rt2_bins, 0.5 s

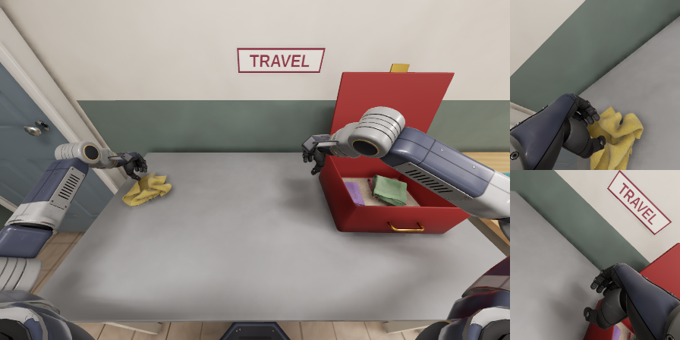R 521 -173 1062, 13 2 -99, 98 17 14, 36, tips 15 22 124, 21 72 125, 4 73 125, -13 73 121, -28 75 109. L 624 470 927, 8 0 -100, -100 0 -8, 30, tips 15 -24 124, 21 -69 126, 4 -69 125, -13 -70 122, -28 -72 109. Base. Head 0 42. Camera 118 1 1406, 74 0 -67, 0 -100 0

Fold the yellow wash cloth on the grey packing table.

0 128 128 128 128 128 128 160 128 128 128 128 128 128 128 128 128 128 128 128 128 128 128 132 122 123 135 130 129 175 128 128 128 128 128 128 128 128 128 128 128 128 128 128 128 128 128 128 128 128
